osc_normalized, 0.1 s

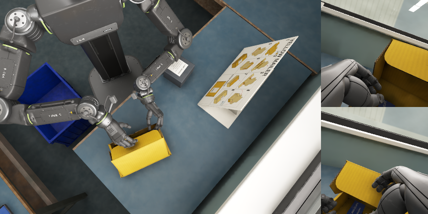R 550 -22 197, 18 47 -86, 98 1 21, 52, tips 12 7 105, 18 72 105, 4 72 105, -10 71 102, -23 74 92. L 550 62 112, 70 -57 -43, -68 -71 -18, 7, tips 13 -30 104, 18 -49 105, 3 -49 105, -11 -49 102, -23 -51 92. Base. Camera 704 27 1045, -24 11 -96, 41 91 1

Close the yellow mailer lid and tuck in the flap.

[0.000, 0.000, 0.000, 0.000, 0.000, 0.000, -0.30, 0.000, 0.000, 0.000, 0.000, 0.000, 0.000, 0.000, 0.000, 0.000, -0.006, 0.004, 0.003, 0.000, 0.000, 0.000, -0.002, 0.000, 0.001, 0.000, 0.000, 0.000, 0.83, 0.000, 0.000, 0.000, 0.000, 0.000, 0.000, 0.000, 0.000, 0.000, 0.000, 0.000, 0.000, 0.000, 0.000, 0.000, 0.000, 0.000, 0.000]
